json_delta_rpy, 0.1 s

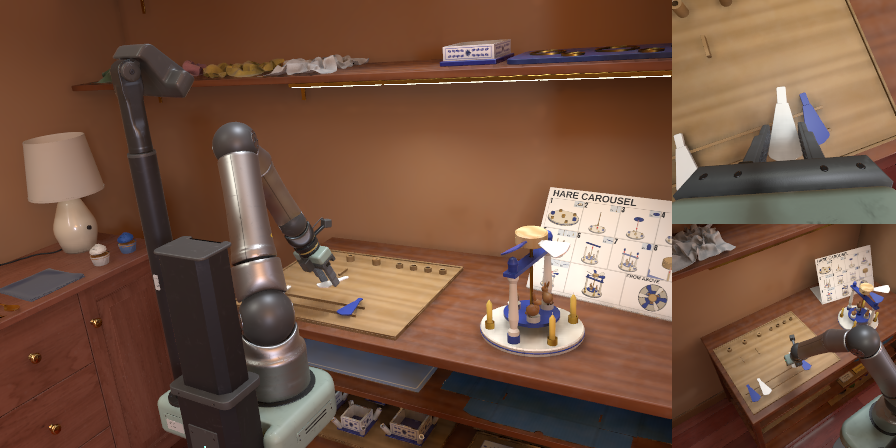R 516 167 873, 40 -17 -90, -25 -97 8, 39. Camera -850 -786 1594, 79 53 -32, 52 -85 -10

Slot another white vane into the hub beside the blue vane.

{"arm": {"position": {"x": 1.8, "y": -21.6, "z": 9.1}, "rotation": {"roll": -0.5, "pitch": 1.1, "yaw": -2.4}, "grip": 0.26}}
